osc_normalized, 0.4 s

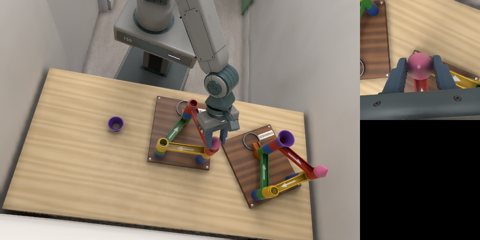R 513 358 1001, 37 30 -88, 63 -77 0, 37. Base. Camera 818 200 1769, -40 4 -92, -30 94 17

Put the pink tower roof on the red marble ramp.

[-0.001, 0.030, -0.111, 0.000, 0.000, 0.000, 0.51, 0.000, 0.000, 0.000]
